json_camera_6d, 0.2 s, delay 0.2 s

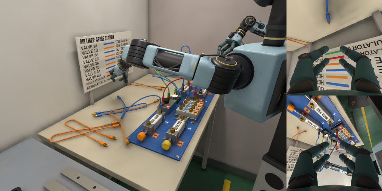R 468 -235 1029, -59 80 10, 36 37 -86, 26, tips 18 -21 131, 19 21 131, -19 21 131, -19 -21 131. L -166 -115 1110, -40 36 84, -88 11 -46, 26, tips 19 21 131, 19 -21 131, -19 -21 131, -19 21 131. Base. Camera 495, -2 -92 -40
{"right": {"position": [0.468, -0.235, 1.029], "rotation": [0.722, 0.469, 0.509, 0.363, 0.370, -0.855], "gripper": 0.026, "thumb": [0.018, -0.021, 0.131], "index": [0.019, 0.021, 0.131], "middle": [-0.019, 0.021, 0.131], "ring": [-0.019, -0.021, 0.131]}, "left": {"position": [-0.166, -0.115, 1.110], "rotation": [0.264, 0.924, -0.275, -0.878, 0.113, -0.465], "gripper": 0.026, "thumb": [0.019, 0.021, 0.131], "index": [0.019, -0.021, 0.131], "middle": [-0.019, -0.021, 0.131], "ring": [-0.019, 0.021, 0.131]}, "base": [0.000, 0.000, 0.000]}

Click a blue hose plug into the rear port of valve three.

{"right": {"position": [0.468, -0.235, 1.029], "rotation": [0.721, 0.470, 0.509, 0.363, 0.369, -0.855], "gripper": 0.026, "thumb": [0.018, -0.021, 0.131], "index": [0.019, 0.021, 0.131], "middle": [-0.019, 0.020, 0.131], "ring": [-0.019, -0.021, 0.131]}, "left": {"position": [-0.166, -0.048, 1.140], "rotation": [0.321, 0.932, -0.171, -0.862, 0.213, -0.459], "gripper": 0.026, "thumb": [0.019, 0.021, 0.131], "index": [0.019, -0.022, 0.131], "middle": [-0.019, -0.021, 0.131], "ring": [-0.019, 0.021, 0.132]}, "base": [0.000, 0.000, 0.000]}
